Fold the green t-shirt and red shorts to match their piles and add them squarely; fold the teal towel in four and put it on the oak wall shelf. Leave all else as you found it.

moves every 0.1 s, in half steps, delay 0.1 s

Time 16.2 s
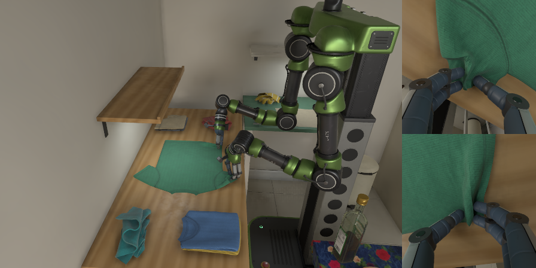C531 R523720590498600500518501598010t500486646i512514646m488512647e611681591 L535720525499600500457500590012t500514645i512486646m488484646e619679472

R502506498t500505500i500496500m500495500 L502506502t500495500i500504500m500504500
Rt500501500i500495500m500495500 Lt500495500i500505500m500505500
Ri500495500m500495500 Lt500495500i500505500m500505500
R502504500i500495500m500494500 L502504500t500494500i500505500
Ri500494500m500494500 Lt500499500i500505500m500505500
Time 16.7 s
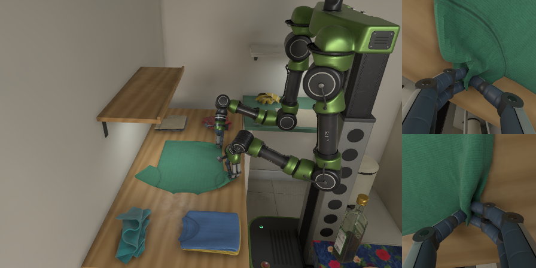C531 R523720589498600500518500598003t500488646i512510647m488506647e611681591 L535720526499600500457500590001t500509646i512491647m488490647e619679472

R502506498i500494500 L502506498i500506500m500505500
Ri500494500m500498499 Li500507499m500506500
Ri500493499 Li500505499m500506499
Rt500510496i500492496m500490496 Li500502499m500507499
Rt500519491i500486492m500483492 Lt500497499i500503499m500502499
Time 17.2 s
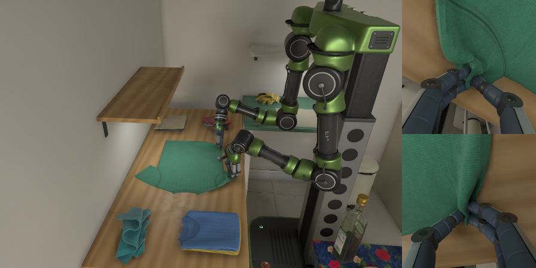C531 R523720589498600500518500598001t500486646i512505648m488505648e611681591 L535720525499600500457500590000t500510647i512494648m488493647e619679472

Rt500526486i500481489m500478488 Lt500488495i500510496m500508496
Lt500480489i500517492m500515492
Lt500474485i500521489m500520490
Lm500519490
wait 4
R500498500 L500494500500504500500
R500492500 L498480500500508500500
R500482502 L494462500500512502500
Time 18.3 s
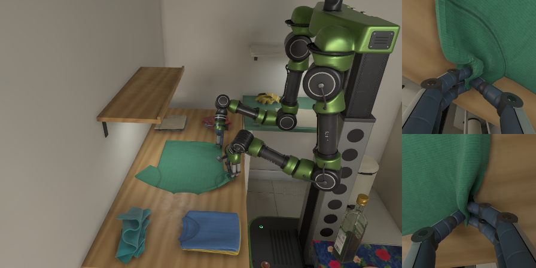C531 R523720589498600500518500598000t500488645i512505647m488504647e610681591 L535719525499600500458500591000t500509646i512495647m488495646e619679472

R498472502 L490448499500516504500
R498468502 L486444501500518504500
R496468502502500502500 L482444501500518504500
R494472502 L480450501500518504500
R492474501 L478454500500518504500
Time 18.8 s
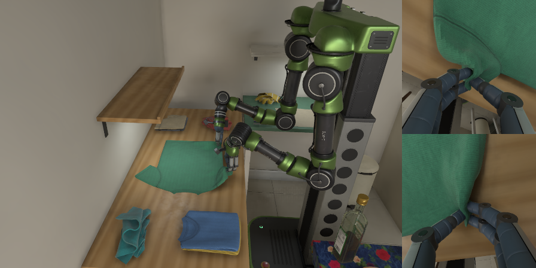C531 R522714590498600501518500598000t500488645i512505647m488504647e609681591 L531709526497600500469499595000t500509645i512495647m488495646e613680475

R490476501500500502500 L474460502500520504500
R490480501 L470464502500520504500
R488482503 L464468501498522504500
R484482503 L460470501498522504500
R480482503 L454470503498522504500
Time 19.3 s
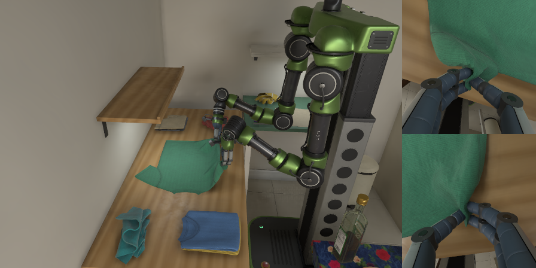C531 R520710590497600501518500598000t500488645i512505647m488504647e605681592 L524701526494600500484499599000t500508645i512495647m488495646e604681479

R478484502500500502500 L450472502500522504500
R478486502 L446474504500522504500
R476488502 L446478504498522504500
R476490502 L446482504498522504500
R476492502 L446488504498522504500
